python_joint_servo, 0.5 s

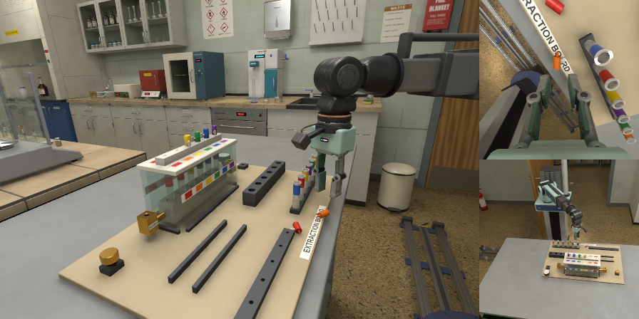R joints -36 91 65 65 0 -91 -27, 526 350 949, 0 0 -100, 90 -44 0, 26. Torso joints 677. Base. Camera 457 888 1193, 44 -84 -32, -89 -45 -3
arm.servo_j([-0.635, 1.588, 0.065, 0.065, -0.001, -1.585, -0.476])
arm.gripper.move(0.026)
torso.move(0.677)
base.move(0.000, 0.000, 0.000)

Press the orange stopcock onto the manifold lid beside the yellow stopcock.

arm.servo_j([-0.637, 1.555, 0.064, 0.064, -0.001, -1.553, -0.390])
